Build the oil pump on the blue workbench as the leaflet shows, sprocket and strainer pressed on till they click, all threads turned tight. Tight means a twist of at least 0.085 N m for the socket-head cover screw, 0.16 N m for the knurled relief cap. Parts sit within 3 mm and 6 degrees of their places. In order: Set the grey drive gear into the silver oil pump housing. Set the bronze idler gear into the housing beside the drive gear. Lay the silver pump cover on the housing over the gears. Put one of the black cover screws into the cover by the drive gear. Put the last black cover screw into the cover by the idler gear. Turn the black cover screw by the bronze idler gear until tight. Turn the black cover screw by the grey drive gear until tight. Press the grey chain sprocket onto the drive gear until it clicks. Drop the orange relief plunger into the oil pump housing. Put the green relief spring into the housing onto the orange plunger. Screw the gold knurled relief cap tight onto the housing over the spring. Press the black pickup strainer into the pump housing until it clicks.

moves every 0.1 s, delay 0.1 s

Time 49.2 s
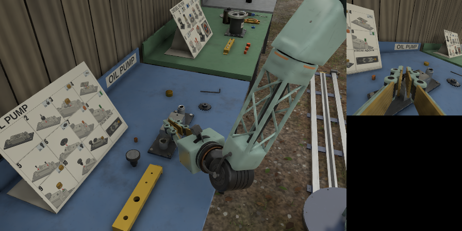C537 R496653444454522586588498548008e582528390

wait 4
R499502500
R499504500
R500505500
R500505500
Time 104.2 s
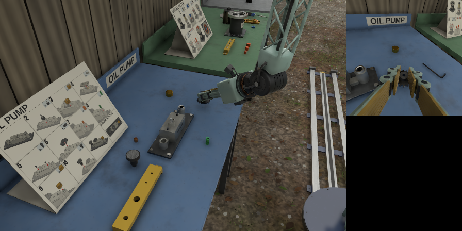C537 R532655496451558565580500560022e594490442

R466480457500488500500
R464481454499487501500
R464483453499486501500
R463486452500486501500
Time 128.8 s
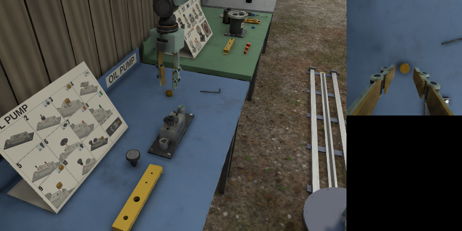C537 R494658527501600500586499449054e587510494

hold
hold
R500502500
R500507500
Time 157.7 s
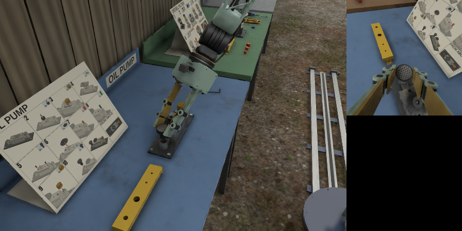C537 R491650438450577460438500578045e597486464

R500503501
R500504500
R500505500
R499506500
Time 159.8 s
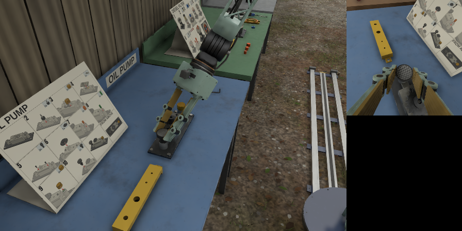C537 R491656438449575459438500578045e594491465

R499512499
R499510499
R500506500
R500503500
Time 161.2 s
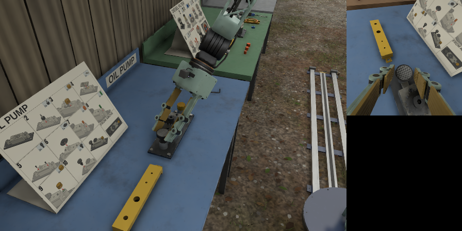C537 R491655438449576459438500578057e595490464

hold
R501497501
R502493501
R503486502
R503480503500500500532
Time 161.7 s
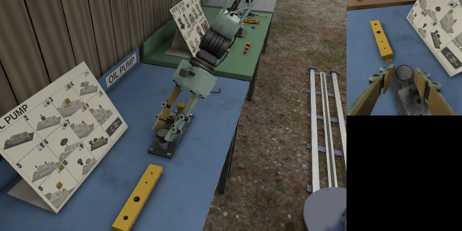C537 R491654439449576459438500578057e596489464

R505473504
R507468505
R509464506
R509462507
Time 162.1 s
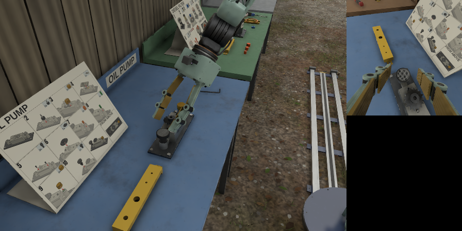C537 R494642440449576460438500578083e603481465

R509463507
R507467506
R505475505
R503484503
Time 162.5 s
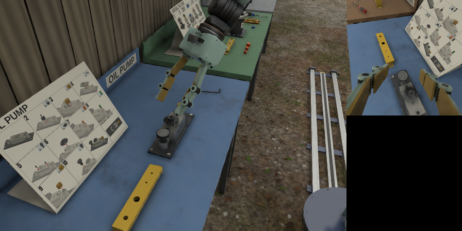C537 R497626443449576460438500578089e614470465

R501493502
hold
R500500500
hold
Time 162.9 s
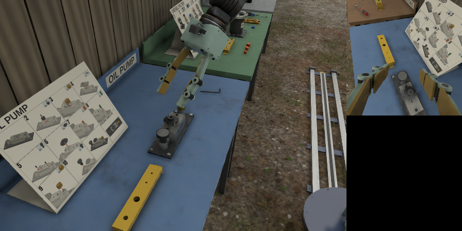C537 R498622444449576460438500578089e617468465

hold
hold
hold
hold
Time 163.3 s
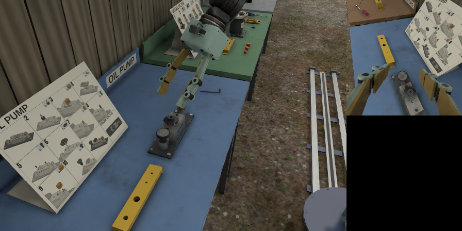C537 R498622444449576460438500578089e617468465

hold
hold
hold
hold
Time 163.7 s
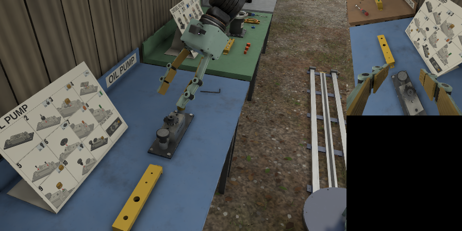C537 R498622444449576459438500578089e617468465

done
